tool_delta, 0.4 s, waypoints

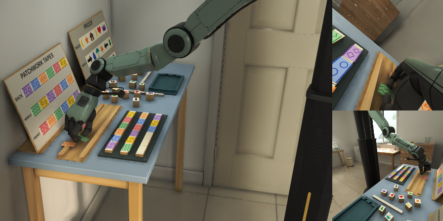R -289 760 1331, -17 98 3, -41 -4 -91, 9, tips 22 35 128, 24 74 130, 8 52 84, -13 50 75. Base. Camera 1565, 1 43 90, 100 -3 0

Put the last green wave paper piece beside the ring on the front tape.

R509494474501500509499t500500499i500499500m500500500r500500500 B500500500
